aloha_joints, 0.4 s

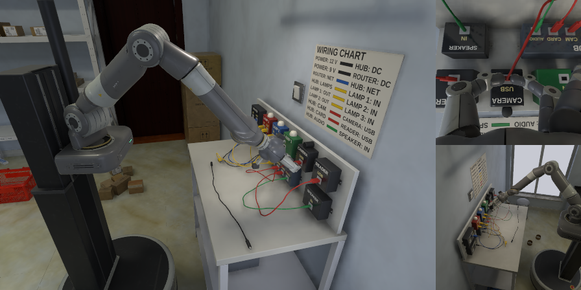R joints 21 44 15 97 -50 -16 -51, 841 -55 174, 77 17 -61, -17 98 5, 9, tips 0 -19 159, 30 126 156, 0 13 161, -30 125 157. Torso joints 780. Camera 506 -860 671, 4 89 -45, 100 -5 -1
[0.373, 0.773, 0.261, 1.690, -0.877, -0.272, -0.896, 0.06, 0.000, -0.019, 0.159, 0.030, 0.126, 0.156, 0.000, 0.013, 0.161, -0.030, 0.125, 0.157, 0.780]

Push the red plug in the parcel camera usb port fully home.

[0.382, 0.760, 0.269, 1.703, -0.887, -0.268, -0.890, 0.11, 0.000, -0.023, 0.158, 0.030, 0.126, 0.156, 0.000, 0.018, 0.161, -0.030, 0.124, 0.158, 0.780]
